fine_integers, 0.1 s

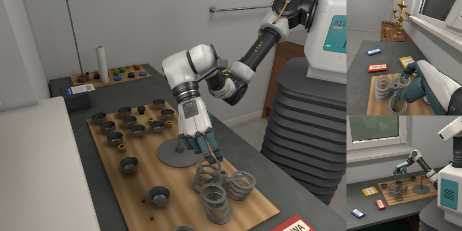R 567 -197 940, -15 41 -90, 89 45 6, 40, tips 15 19 124, 24 74 125, 6 74 125, -10 40 66, -21 39 59. Base. Camera 1007 -39 1320, -72 -46 -52, -53 85 0
56713,-19737,94007,-14284,-23622,-3981,4002,1498,1921,12442,2384,7442,12518,598,7404,12538,-965,4041,6624,-2125,3906,5912,0,0,0

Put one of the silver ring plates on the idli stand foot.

56733,-17850,92920,-13640,-23841,-3028,4002,1509,1891,12446,2382,7447,12516,599,7399,12542,-969,4059,6627,-2108,3906,5901,-3,7,1
